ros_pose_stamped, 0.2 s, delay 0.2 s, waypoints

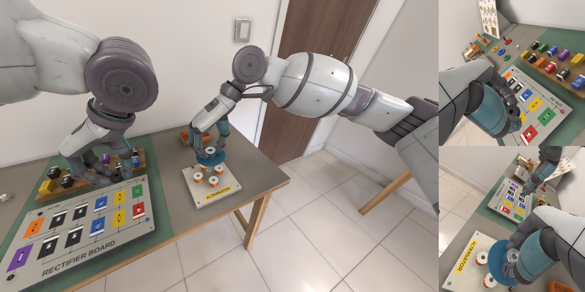R 593 -125 132, 0 -1 -100, -2 100 -1, 24, tips 22 35 153, 30 79 155, 5 80 154. L 563 127 156, 1 -1 -100, -19 -98 0, 21, tips 21 -35 153, 30 -76 154, 6 -75 154. Base. Head -20 39. Camera 256 -29 431, 73 -27 -63, -35 -94 0
right_pose: {position: {x: 0.5927, y: -0.1253, z: 0.1321}, orientation: {x: 0.010, y: -1.000, z: 0.005, w: 0.000}}
right_gripper: {position: 0.0240}
right_thumb: {thumb_x: 0.0218, thumb_y: 0.0349, thumb_z: 0.1529}
right_index: {index_x: 0.0298, index_y: 0.0792, index_z: 0.1545}
right_middle: {middle_x: 0.0054, middle_y: 0.0796, middle_z: 0.1539}
left_pose: {position: {x: 0.5632, y: 0.1266, z: 0.1561}, orientation: {x: 0.996, y: -0.093, z: 0.004, w: 0.002}}
left_gripper: {position: 0.0206}
left_thumb: {thumb_x: 0.0215, thumb_y: -0.0346, thumb_z: 0.1533}
left_index: {index_x: 0.0298, index_y: -0.0765, index_z: 0.1539}
left_middle: {middle_x: 0.0055, middle_y: -0.0747, middle_z: 0.1541}
base: {forward: 0.0000, left: 0.0000, turn_left: 0.000}
head: {pan: -0.354, tilt: 0.677}

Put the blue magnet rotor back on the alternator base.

right_pose: {position: {x: 0.5886, y: -0.1130, z: 0.1321}, orientation: {x: 0.013, y: -1.000, z: 0.004, w: 0.000}}
right_gripper: {position: 0.0092}
right_thumb: {thumb_x: 0.0243, thumb_y: 0.0560, thumb_z: 0.1467}
right_index: {index_x: 0.0292, index_y: 0.0644, index_z: 0.1504}
right_middle: {middle_x: 0.0065, middle_y: 0.0731, middle_z: 0.1519}
left_pose: {position: {x: 0.5630, y: 0.1264, z: 0.1562}, orientation: {x: 0.996, y: -0.089, z: 0.002, w: 0.004}}
left_gripper: {position: 0.0061}
left_thumb: {thumb_x: 0.0226, thumb_y: -0.0464, thumb_z: 0.1507}
left_index: {index_x: 0.0296, index_y: -0.0686, index_z: 0.1515}
left_middle: {middle_x: 0.0060, middle_y: -0.0719, middle_z: 0.1523}
base: {forward: 0.0001, left: 0.0001, turn_left: 0.000}
